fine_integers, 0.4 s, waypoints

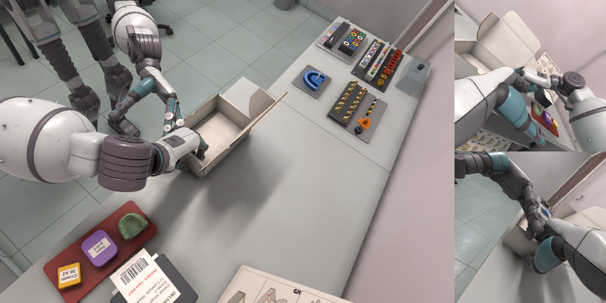R 737 -208 876, 16 18 -97, 4 98 19, 4, tips 22 49 151, 30 73 154, 6 74 154. L 612 -233 952, 26 -95 -17, -96 -27 0, 119, tips 22 12 152, 30 -128 154, 6 -129 154. Base. Camera 926 -480 1498, -18 50 -85, 80 58 18
73721,-20829,87589,774,29665,2785,371,2198,4946,15109,2957,7322,15383,581,7393,15362,61197,-23350,95205,15505,-11773,13023,11900,2181,1246,15222,2960,-12803,15412,585,-12871,15447,0,0,0

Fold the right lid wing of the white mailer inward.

73718,-20826,87595,775,29660,2807,18,2399,6658,14407,2944,6000,14893,599,6407,14875,61287,-22988,93530,15231,-11993,12800,11841,2185,1251,15221,2953,-12822,15423,593,-12858,15382,1,0,1
